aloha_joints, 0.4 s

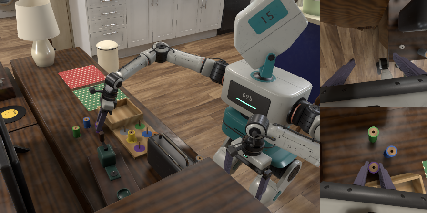R joints 110 58 -122 74 92 -63 41, 597 -487 781, 32 -14 -94, -41 -91 0, 32. L joints 102 51 -84 114 103 -101 64, 400 215 872, 0 0 -100, 0 -100 0, 128. Torso joints 199. Base. Camera 1070 584 1659, -52 -65 -55, -79 61 3
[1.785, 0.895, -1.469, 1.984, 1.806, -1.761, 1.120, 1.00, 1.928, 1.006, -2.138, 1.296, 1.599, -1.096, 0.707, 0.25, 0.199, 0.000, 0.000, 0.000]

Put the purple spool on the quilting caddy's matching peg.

[1.785, 0.896, -1.469, 1.985, 1.805, -1.760, 1.120, 1.00, 1.987, 1.013, -2.098, 1.289, 1.616, -1.184, 0.652, 0.21, 0.199, 0.000, 0.000, 0.000]
